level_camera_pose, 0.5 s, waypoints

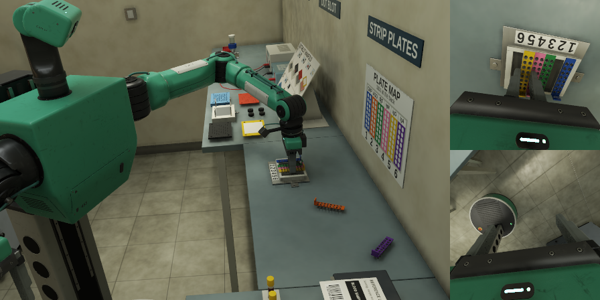R -371 445 396, 0 100 0, -42 0 -91, 110. L 161 660 1153, 0 100 1, 0 -1 100, 17. Base. Camera 694, -4 45 89, 100 9 0
R407611349500600500458500409110 L540665538500600501500499600017 B500500500

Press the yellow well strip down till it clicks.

L540664538500600500499500600031
